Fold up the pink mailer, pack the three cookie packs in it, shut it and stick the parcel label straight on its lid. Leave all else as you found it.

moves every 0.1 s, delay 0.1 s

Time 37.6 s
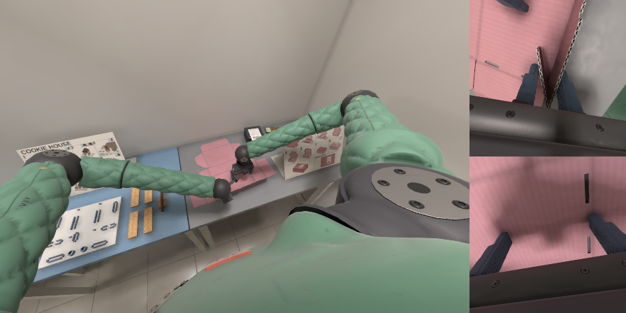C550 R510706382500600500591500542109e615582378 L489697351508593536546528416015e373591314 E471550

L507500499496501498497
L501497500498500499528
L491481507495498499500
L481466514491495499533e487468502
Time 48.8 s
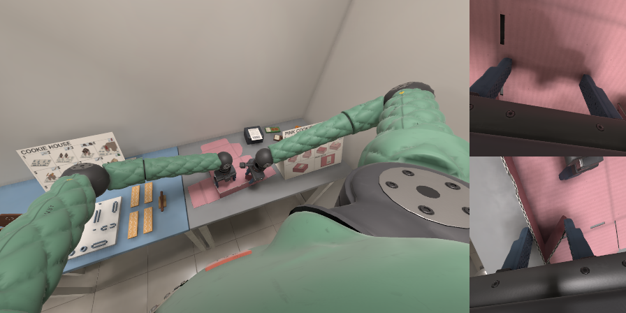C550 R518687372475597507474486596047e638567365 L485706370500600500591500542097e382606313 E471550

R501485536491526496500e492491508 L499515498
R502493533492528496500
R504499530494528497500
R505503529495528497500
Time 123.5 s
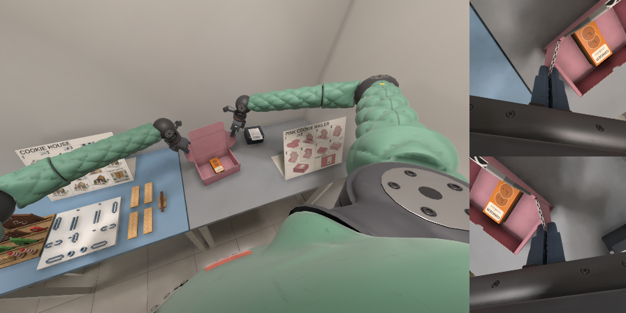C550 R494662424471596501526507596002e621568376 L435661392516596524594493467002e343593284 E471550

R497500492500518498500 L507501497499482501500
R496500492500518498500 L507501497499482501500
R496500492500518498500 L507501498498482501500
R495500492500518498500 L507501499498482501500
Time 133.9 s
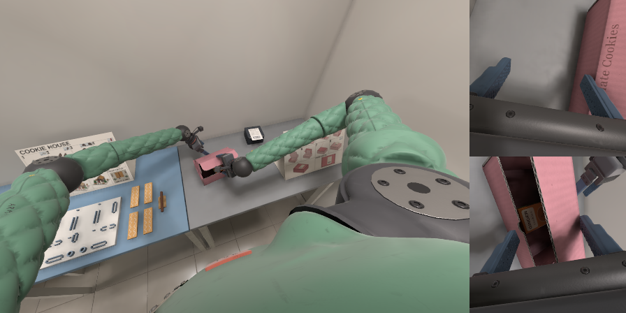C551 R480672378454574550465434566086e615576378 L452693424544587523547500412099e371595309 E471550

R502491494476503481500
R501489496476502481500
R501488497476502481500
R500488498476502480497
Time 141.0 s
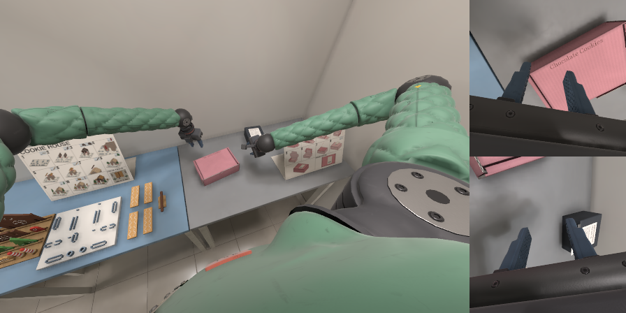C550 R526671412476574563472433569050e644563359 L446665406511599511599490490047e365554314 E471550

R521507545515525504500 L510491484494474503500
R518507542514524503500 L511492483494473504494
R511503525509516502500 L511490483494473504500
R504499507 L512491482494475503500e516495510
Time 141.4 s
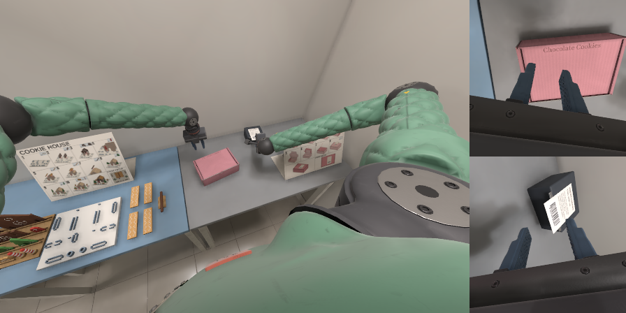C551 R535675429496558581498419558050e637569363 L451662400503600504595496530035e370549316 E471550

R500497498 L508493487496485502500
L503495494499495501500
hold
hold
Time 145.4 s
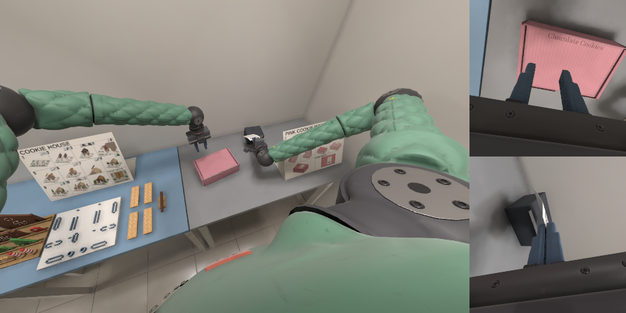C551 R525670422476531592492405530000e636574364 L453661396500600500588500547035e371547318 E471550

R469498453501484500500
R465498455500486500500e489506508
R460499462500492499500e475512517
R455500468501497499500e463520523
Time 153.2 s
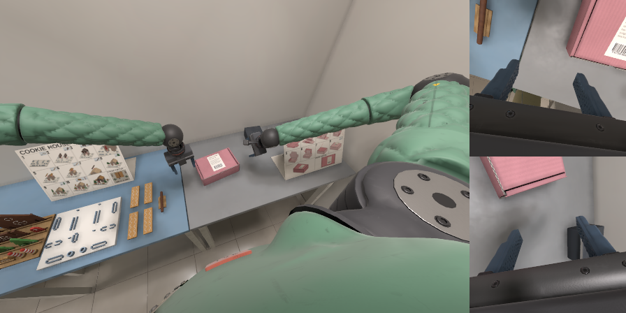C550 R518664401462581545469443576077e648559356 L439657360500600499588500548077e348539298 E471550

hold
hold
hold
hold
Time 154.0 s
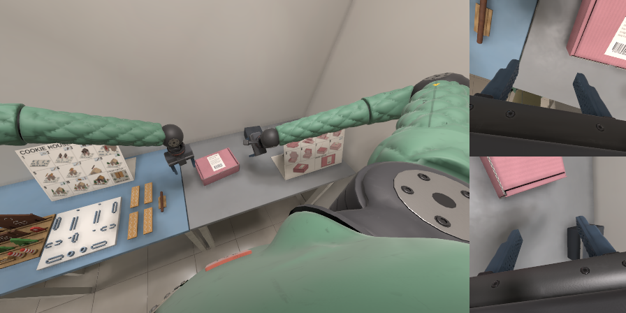C550 R518664401462581545469443576077e647559356 L439656360500600499588500548077e347539298 E471550

hold
hold
hold
hold
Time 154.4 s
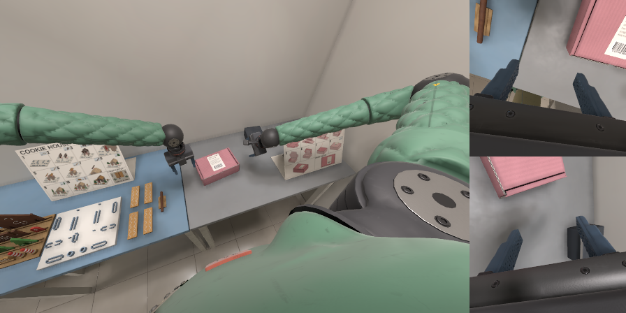C550 R518664401462581545469443576077e647559356 L439656360500600499588500548077e347539298 E471550

done
